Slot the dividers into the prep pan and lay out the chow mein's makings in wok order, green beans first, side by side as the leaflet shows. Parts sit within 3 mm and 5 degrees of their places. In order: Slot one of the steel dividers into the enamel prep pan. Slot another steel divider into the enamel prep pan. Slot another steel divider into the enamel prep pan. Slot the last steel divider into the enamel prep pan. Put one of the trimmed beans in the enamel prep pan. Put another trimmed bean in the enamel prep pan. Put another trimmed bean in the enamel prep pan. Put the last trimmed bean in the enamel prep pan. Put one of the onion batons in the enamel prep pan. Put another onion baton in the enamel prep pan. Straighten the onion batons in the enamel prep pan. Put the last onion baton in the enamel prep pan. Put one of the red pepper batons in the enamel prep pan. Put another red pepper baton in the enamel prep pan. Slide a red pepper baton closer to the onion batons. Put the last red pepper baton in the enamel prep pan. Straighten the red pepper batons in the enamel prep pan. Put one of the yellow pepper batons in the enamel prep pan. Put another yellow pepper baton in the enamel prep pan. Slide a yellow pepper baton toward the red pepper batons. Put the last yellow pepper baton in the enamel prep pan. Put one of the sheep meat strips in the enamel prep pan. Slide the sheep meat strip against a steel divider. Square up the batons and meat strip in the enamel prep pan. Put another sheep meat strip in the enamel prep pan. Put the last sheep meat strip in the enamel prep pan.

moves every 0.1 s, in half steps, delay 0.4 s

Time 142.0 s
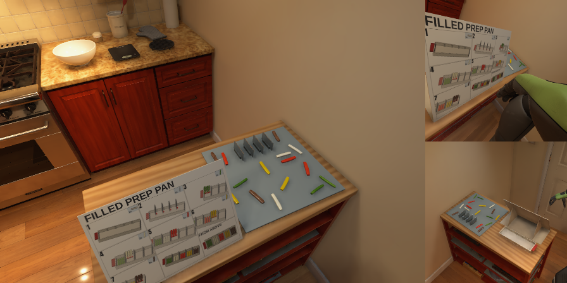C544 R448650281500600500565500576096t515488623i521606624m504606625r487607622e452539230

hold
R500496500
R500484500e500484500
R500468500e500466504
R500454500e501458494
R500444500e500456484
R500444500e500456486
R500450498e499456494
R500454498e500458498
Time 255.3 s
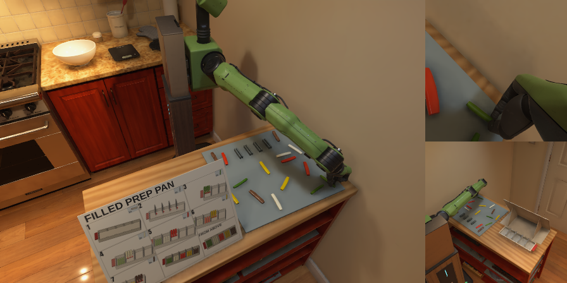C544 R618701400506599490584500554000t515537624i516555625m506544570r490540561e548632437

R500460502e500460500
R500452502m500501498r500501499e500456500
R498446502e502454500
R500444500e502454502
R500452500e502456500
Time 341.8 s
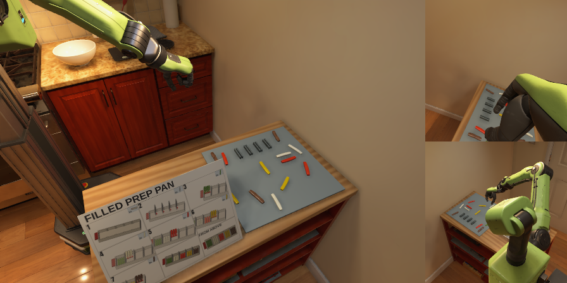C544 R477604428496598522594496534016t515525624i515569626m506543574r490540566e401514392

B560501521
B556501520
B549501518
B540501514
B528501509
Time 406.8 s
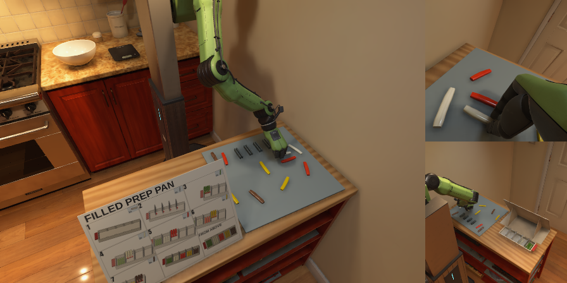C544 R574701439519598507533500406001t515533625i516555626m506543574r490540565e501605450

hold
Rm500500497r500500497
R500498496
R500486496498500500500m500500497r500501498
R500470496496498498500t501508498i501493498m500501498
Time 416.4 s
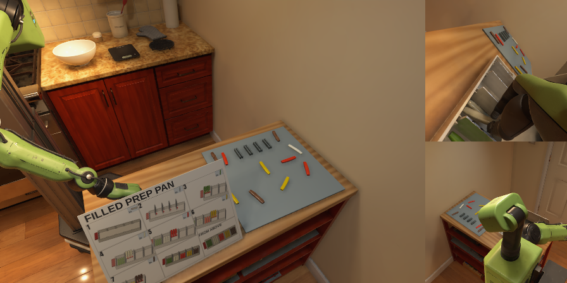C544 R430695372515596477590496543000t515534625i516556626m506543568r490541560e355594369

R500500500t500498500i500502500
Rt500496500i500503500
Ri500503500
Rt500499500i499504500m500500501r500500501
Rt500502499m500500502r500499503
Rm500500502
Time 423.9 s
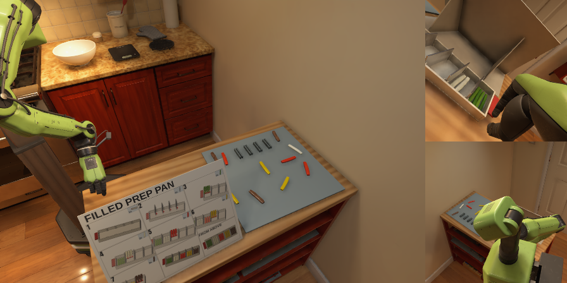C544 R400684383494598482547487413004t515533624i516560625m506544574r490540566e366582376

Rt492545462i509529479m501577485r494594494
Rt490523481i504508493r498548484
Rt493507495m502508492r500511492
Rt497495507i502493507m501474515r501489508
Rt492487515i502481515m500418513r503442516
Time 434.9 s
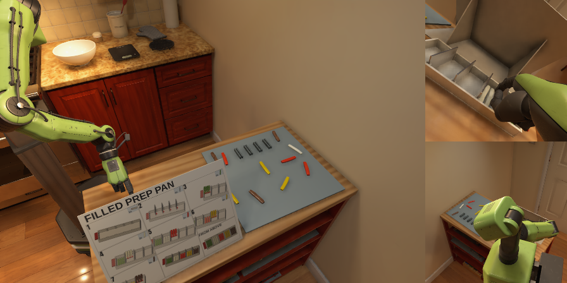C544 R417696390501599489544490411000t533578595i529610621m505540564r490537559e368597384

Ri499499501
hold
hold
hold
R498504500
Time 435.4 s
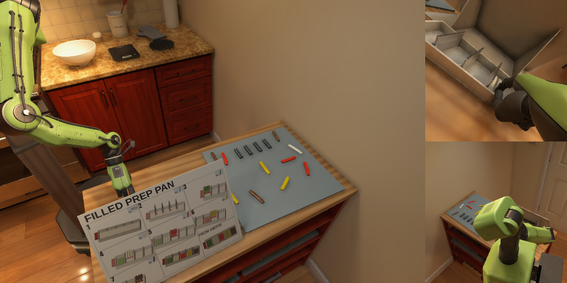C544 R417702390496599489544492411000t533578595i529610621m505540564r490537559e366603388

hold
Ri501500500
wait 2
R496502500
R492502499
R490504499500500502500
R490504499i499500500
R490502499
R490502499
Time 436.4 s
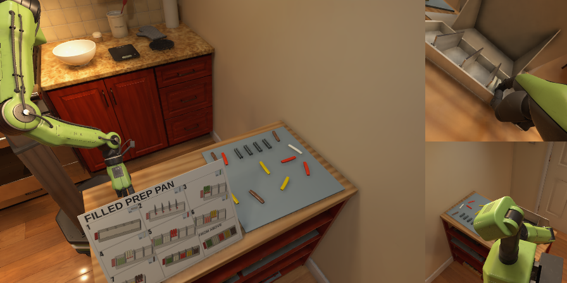C544 R417702389496599489544492411000t533578595i530610621m505540564r490537559e366602387

R490502499i499498501
R490502499
R494502499500500500500
hold
R498504502
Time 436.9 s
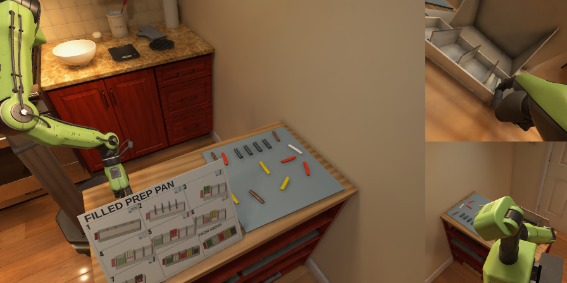C544 R415702389495599489544492411000t533578595i529611621m505540564r490537559e365602387

hold
R498500502
R498496502
R498490500500500498500i500498500
R498484500500500496500i500499500
R498476502501498494500i500501499
R496468500501498494500
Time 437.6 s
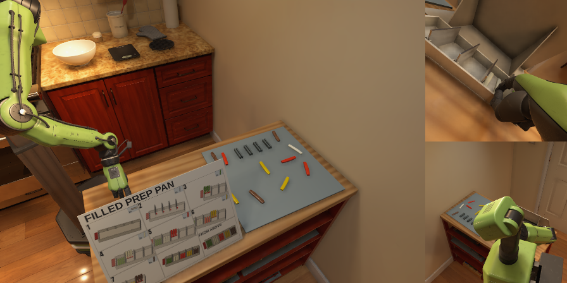C544 R414701389495599489544492411000t533578595i528610622m505540564r490537559e365601386

R498464500501498492500
R498466500503500492500
R498480500
hold
R500498502
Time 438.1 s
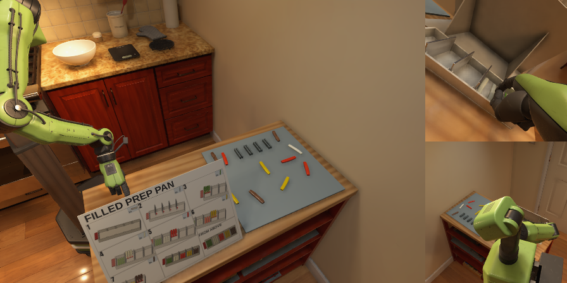C544 R413694389500599490545491411000t533578595i528610621m505540564r490537559e367594381

hold
R500500500
Rt500494507i498500501
Rt497473523i494499502m500501503r500501501
Rt491439531i491497502m501501505r500501504
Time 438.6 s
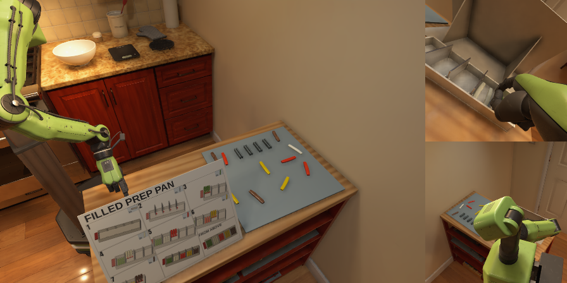C544 R413691389503600491544491411000t533578595i528610621m505540564r490537559e368591380

Rt487424522i490495502m501503508r500502506
Rt485438507i492496501m501502506r500502506
Rt490462497m500502505
Rt494483496m500501503
Rt498493498
hold
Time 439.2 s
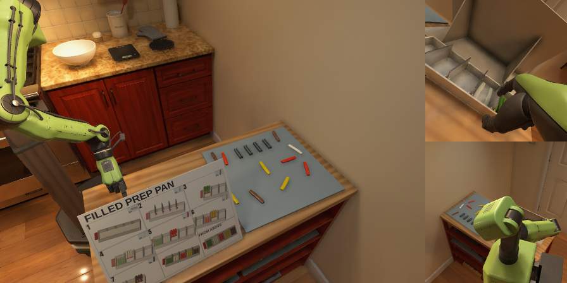C544 R413692389503600491544491411046t523514627i518607623m506542571r490539563e368591380

R500492500500500500500t500511501i500486502
R500480498498498498500t500517502i500482502
R504464500496496496500t500515501i500484501
R513448506495492493500t500512500i500488500
R529440511491486493500t500511500i500488500
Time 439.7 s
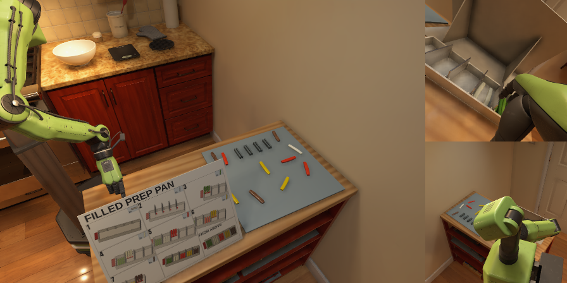C544 R413691389503600491544490411071t515488623i515605624m506543574r490540566e368590380

R554440520486478496500t500513500i500488500
R568448526484470500500t500512500i500488500
R566458523483468504500t500510500i500495500
R560462523483468504500t500508500i500495500
R558460525483468504500t500501499i501495499
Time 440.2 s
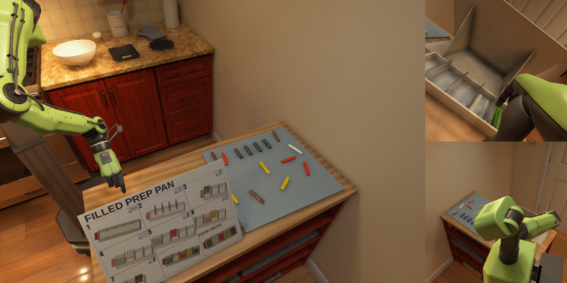C544 R418679390508599486551483416036t515510625i515580625m506543574r490540566e380579377

R561458527481468504500t501513497i502481496m500500497r500500498
R567456530478470502500t500502500i500498500m499500500r500501500
R565456531478472502500t501514497i501490497m500500498r500500498
R555462526477472504500t499496501i499509502m500500502r500500501
R546472521481470508500m500500501
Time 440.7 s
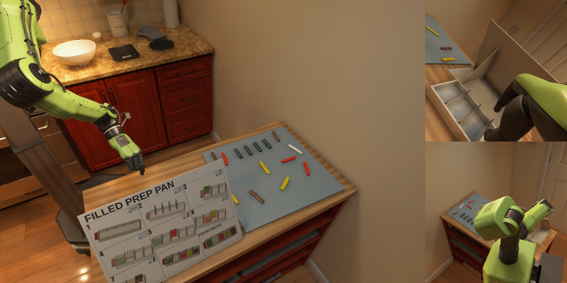C544 R436667396512596473574474439018t515523624i516569625m506543574r490540566e397570382

R542488519485470510500
R540502519488470515500
R542512517492470517500
R545522515502472516500
R541534513517480514500
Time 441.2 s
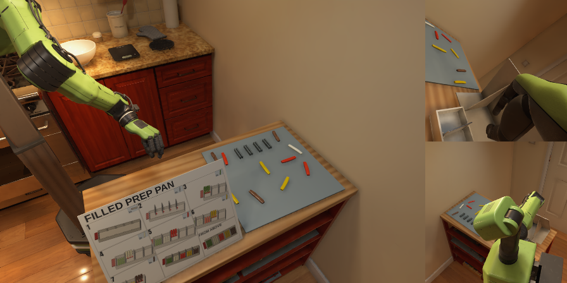C544 R451658403517589459589468468014t515527624i516567625m506543574r490540566e409563388

R535538510525484515500
R531534508529486513500
R529528507528488515500
R525524507528490515500
R521520506528490515500
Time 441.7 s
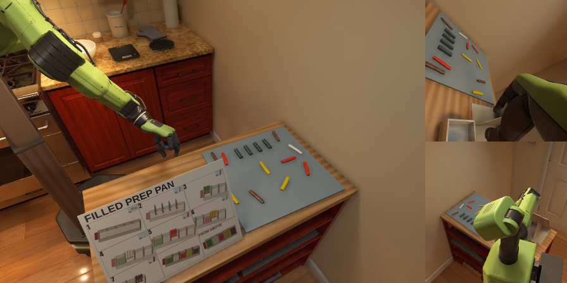C544 R463664407513593465598482490016t515525624i515569625m506543574r490540566e411562390

R517514506530490515500
R514506504528490517500
R510500503528490517500
R508496503528490517500
R504488500526490517500
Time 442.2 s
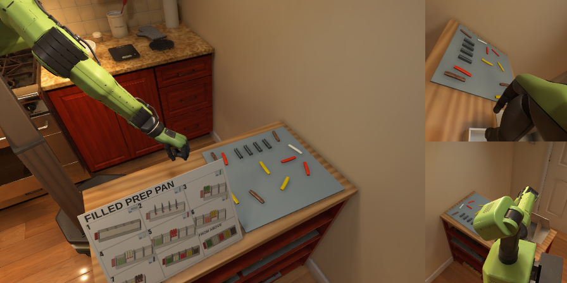C544 R469671410502600492600498498016t515525624i515569625m506543574r490540566e413560391

R500482498526490519500
R496476496526490519500
R492470495526490519500
R489464495526490521500
R487458494524490521500
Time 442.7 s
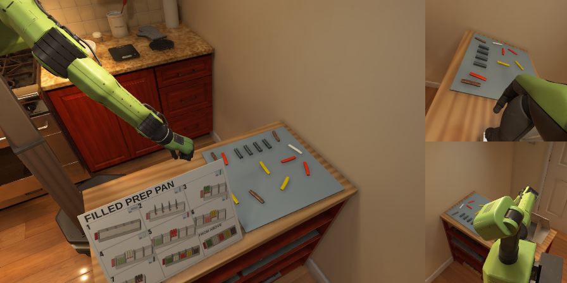C544 R471670411484597517599514510016t515525624i515569625m506543574r490540566e414560392

R483452492524490521500
R483446492524488521500
R485438492522484521500
R500436502517480512500
R526440519509476495500
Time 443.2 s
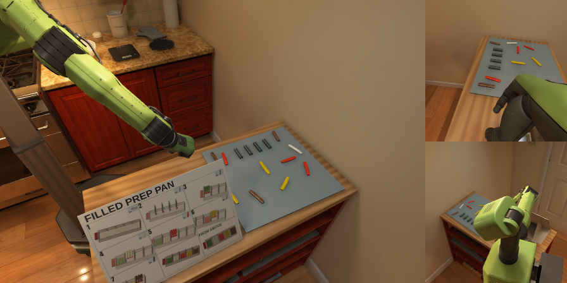C544 R468660410464586536593529524016t515525624i515569625m506543574r490540566e414559392

R547442531504474482500
R556442538503474474500
R558440541503476472500
R554440538503478470500
R548442538503478470500
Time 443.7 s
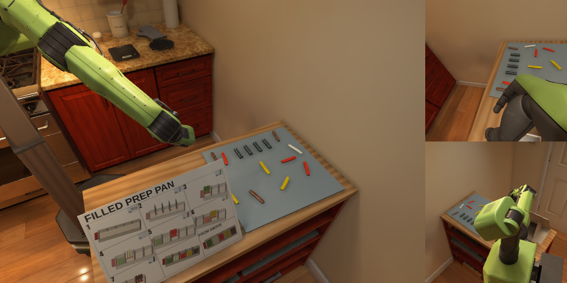C544 R469643411451578540584530545016t515525624i515569625m506543574r490540566e418557396

R544444535501476472500
R540446535499476476500
R535450532494476479500
R527458527492478483500
R520468520491480487500
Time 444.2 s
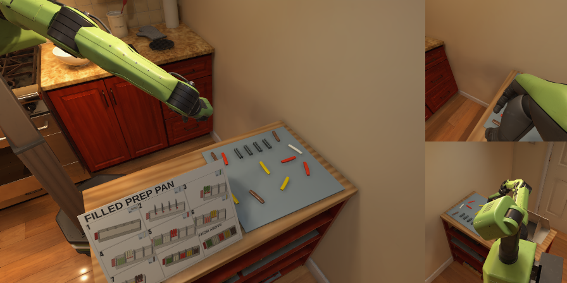C544 R485628421465588532577507564016t515525624i515569625m506543574r490540566e423550401

R512476515493484491500
R509484511494490495500
R505490507496494498500
hold
hold
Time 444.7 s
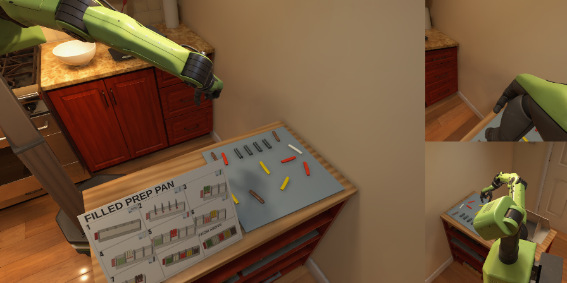C544 R493617428475595520562500578016t515525624i515569625m506543574r490540566e427544407

R500500500
hold
hold
hold
R500500502
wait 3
B500500493
B500500479
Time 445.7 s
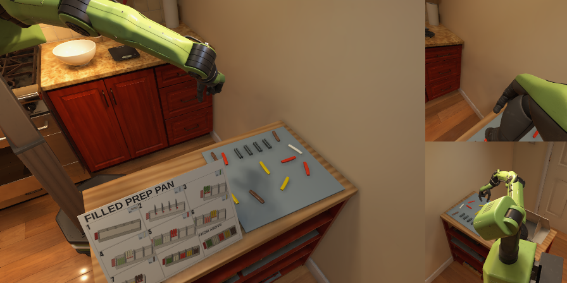C544 R494615429476596517559500581016t515525624i515569625m506543574r490540566e428543408

R500500498 B500500461
R499500494 B500500447
B500500438
R498498496 B500500434
B500500433
R500498502 B500500437
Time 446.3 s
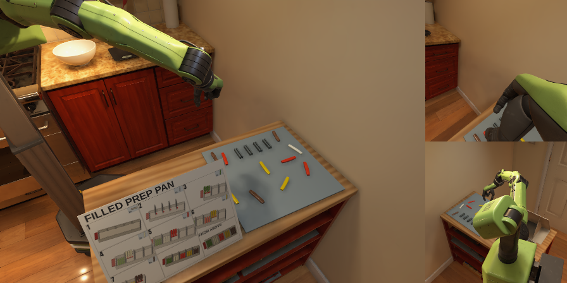C544 R490615415478596519565501576016t515525624i515569625m506543574r490540566e421543397

R500500502 B500500445
B500500456
R502500504 B500500471
B500500487
R505500507 B504500499
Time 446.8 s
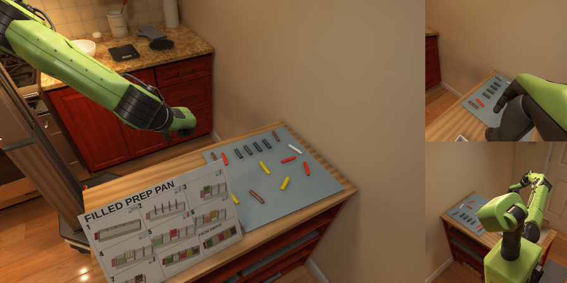C544 R470615373483596524582500557016t515525624i515569625m506543574r490540566e399543374

B511500503
B519500505
B527500506
B535500507
B542500508
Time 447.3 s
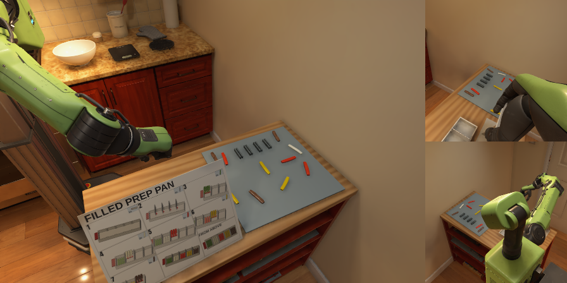C544 R464615363485596525586500551016t515525624i515569625m506543574r490540566e396543370

B548500509
B554501510
B559501511
B563501511
B565501511
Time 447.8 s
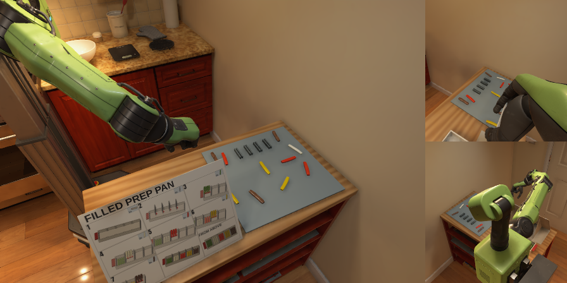C544 R483615373484596525585500553016t515525624i515569625m506543574r490540566e417543380

B568501512
B570501511
B570501512
B569501512
B567501511
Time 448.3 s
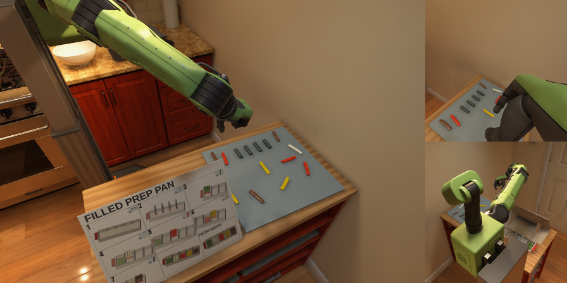C544 R519615394483596524582500557016t515525624i515569625m506543574r490540566e454543398

R498498500 B564501511
B561501510
B556500509
B551500508
B545500509
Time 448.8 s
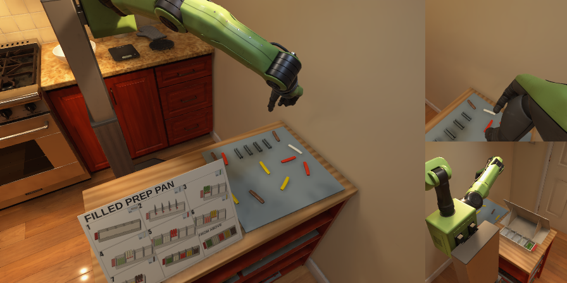C544 R558615418482596523579500561016t515525624i515569625m506543574r490540566e492543419

B538500508
B530500506
B523500504
B515500503
B507500502
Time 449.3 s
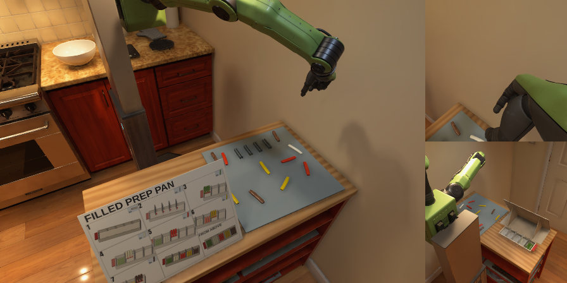C544 R586615437481596522577501563016t515525624i515569625m506543574r490540566e518543434

hold
hold
hold
hold
hold
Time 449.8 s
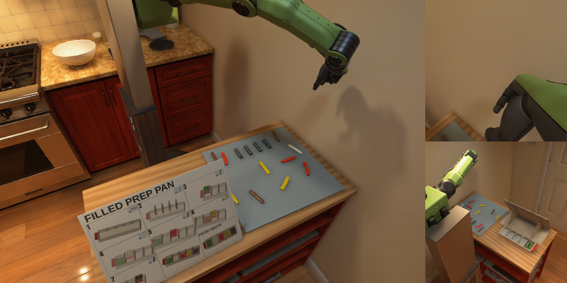C544 R595615444481596522576501564016t515525624i515569625m506543574r490540566e526543439

hold
R498506500e500506500
R498514500e500514500
R500522500e500524500
R502530500e500530500
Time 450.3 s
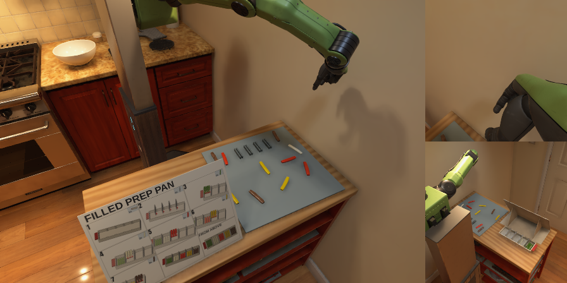C544 R595615443481596522576500564016t515525624i515569625m506543574r490540566e525543439

R502538500e500536500
R500544500e500542500
R500550500e500544500
R500554500e498546498
R500550500e498544498
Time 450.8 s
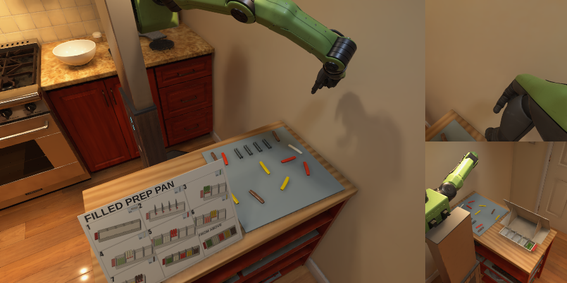C544 R595620443481596522576500564016t515525624i515569625m506543574r490540566e525548439

R502548500e500544500
R502544500e500542500
R502546500e500544500
R502546500e500544500
R500546500e500544500
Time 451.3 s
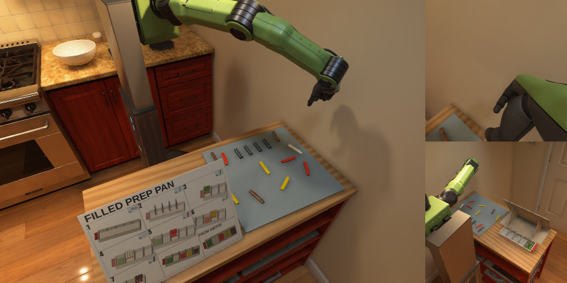C544 R594635443481596522577500564016t515525624i515569625m506543574r490540566e525563439

R502544500e500544500
R502544500e500544500
R502544500e500544500
R502546500e500544500
R502544500e500544500
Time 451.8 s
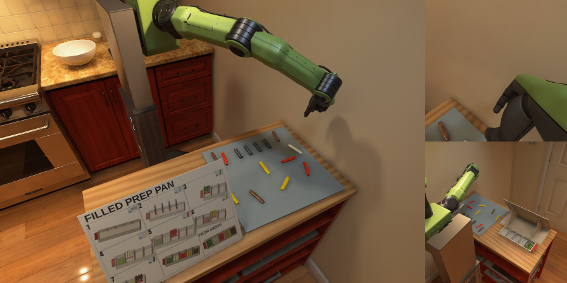C544 R594647443481596522577500564016t515525624i515569625m506543574r490540566e525575439

R500544500e500544500
R502544500e500544500
R502546500e500544500
R502546500e500544500
R500544498e500544500
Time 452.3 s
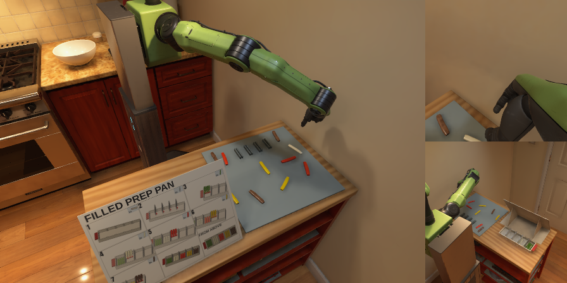C544 R594660443481596522577500564016t515525624i515569625m506543574r490540566e525588439

R500544498e500544500
R502546500e500544500
R502544500e500544500
R502544500e500544500
R502542500e500542500
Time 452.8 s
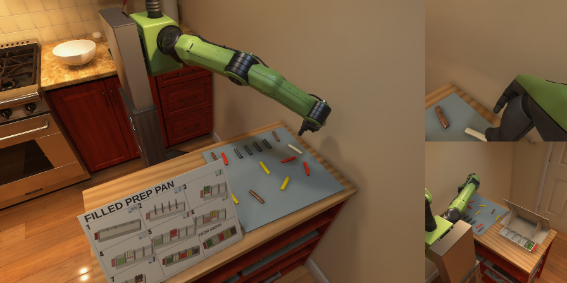C544 R594672443481596522577500564016t515525624i515569625m506543574r490540566e525600439

R502536500e502542502
R500528500e502534502
R500520500e500522500
R500510500e500510500
hold
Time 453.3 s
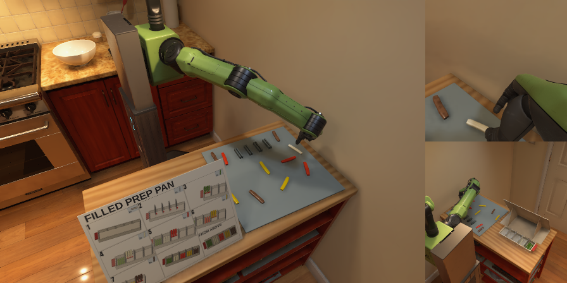C544 R594683443481596522577500564016t515525624i515569625m506543574r490540566e525610439

hold
R502508502498500498500
R506518505494502495500
R509530507491502493500
R511538509489502491500
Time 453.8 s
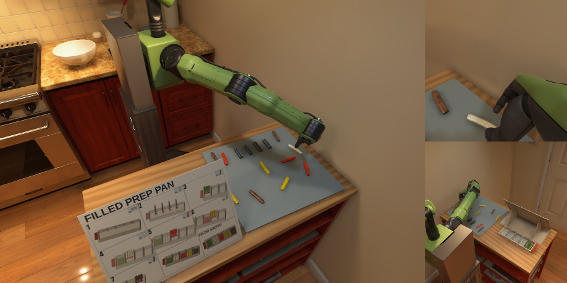C544 R595688443481596522576500565016t515525624i515569625m506543574r490540566e525616439

R509540509489502489500
R506538505489500491500
R502530502491500493500
R500520502494500495500
R498510502
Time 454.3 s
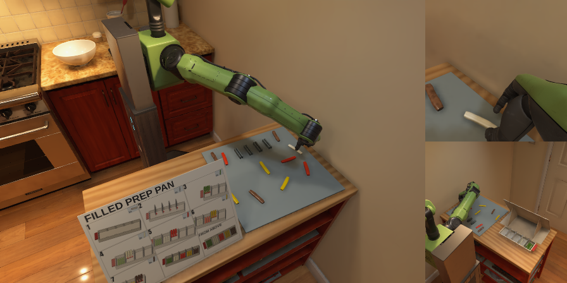C544 R597694444486598517577500564016t515525624i515569625m506543574r490540566e526616439

hold
R500500500
hold
hold
R500502500
